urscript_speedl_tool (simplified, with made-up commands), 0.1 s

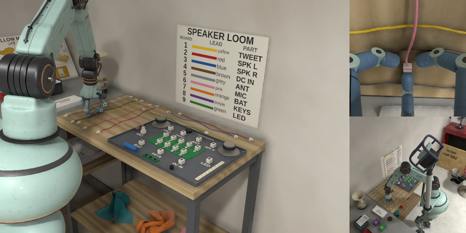R -372 601 1432, -5 100 6, -93 -3 -36, 25, tips 0 -21 132, 18 10 133, -17 10 132. Base. Camera 603, 1 39 92, 100 -2 0

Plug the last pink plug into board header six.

speedl(in_tool([-0.001, -0.001, 0.012, 0.00, 0.00, 0.00]), a=5)
rq_move(209)
set_thumb([0.000, 0.000, 0.000])
set_index([0.000, 0.000, 0.000])
set_middle([0.000, 0.000, 0.000])
set_base([0.000, 0.000, 0.00])
